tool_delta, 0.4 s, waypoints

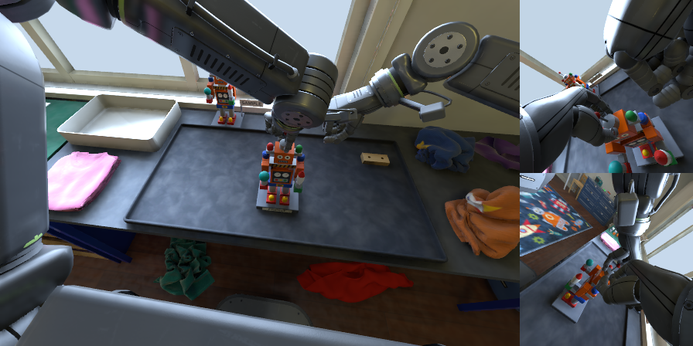R 151 286 311, -9 100 1, -99 -9 12, 0, tips 29 55 86, 17 35 53, 4 34 53, -8 31 50, -18 32 46. L 58 311 328, 0 100 -1, 12 -1 -99, 21, tips 13 -24 104, 20 -57 105, 5 -57 105, -8 -33 50, -18 -33 45. Base. Camera 555, 0 79 61, 100 0 0

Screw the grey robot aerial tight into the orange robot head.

R500501500500500500500t500500500m501500500r500500500l500499501 L498499500501500604484t502489497i500507499m500505499r500499499l500499499 B500500500
